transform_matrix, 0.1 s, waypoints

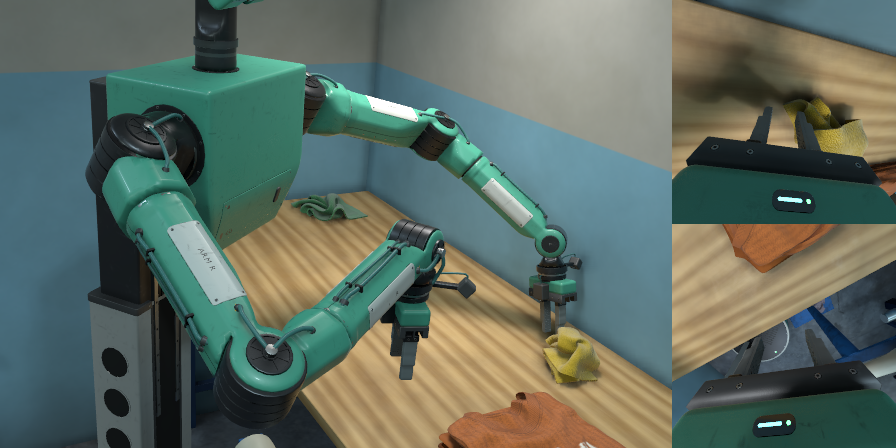R 461 -53 1019, 0 -1 -100, 55 -84 1, 62. L 628 559 832, 22 -17 -96, 76 -58 28, 34. Base. Camera 798 -1107 1696, -38 85 -37, 90 43 6
right matrix: 0.835 0.550 -0.002 0.461 0.550 -0.835 -0.014 -0.053 -0.009 0.011 -1.000 1.019; gripper: 0.062
left matrix: 0.609 0.763 0.216 0.628 0.793 -0.584 -0.174 0.559 -0.007 0.277 -0.961 0.832; gripper: 0.034
base: 0.000 0.000 0.000

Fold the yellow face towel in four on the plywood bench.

right matrix: 0.832 0.554 -0.004 0.461 0.554 -0.832 -0.015 -0.052 -0.011 0.010 -1.000 1.020
left matrix: 0.609 0.769 0.193 0.635 0.793 -0.589 -0.156 0.553 -0.006 0.248 -0.969 0.826
base: 0.000 0.000 -0.001
